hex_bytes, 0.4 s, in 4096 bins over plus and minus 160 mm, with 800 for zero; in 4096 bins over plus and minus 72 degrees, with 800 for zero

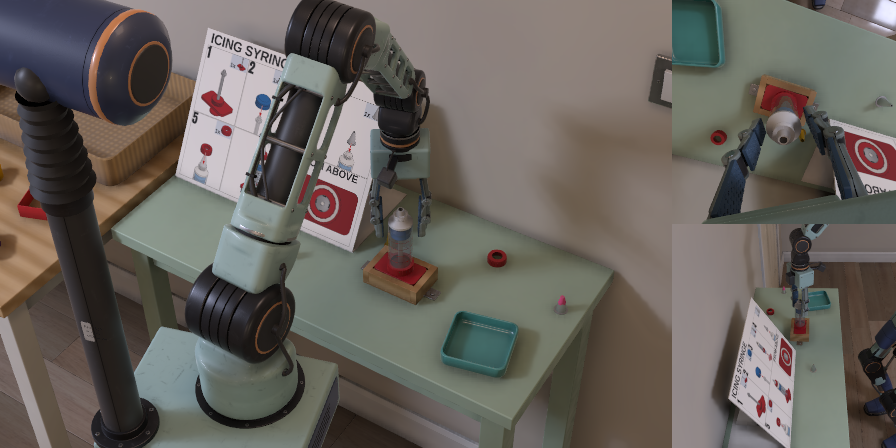R 65 1275 1413, 1 100 0, -100 1 3, 58. Base. Camera 2191, -2 67 74, 100 3 0

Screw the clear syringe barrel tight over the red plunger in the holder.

8078027FD7F980330094E800800800
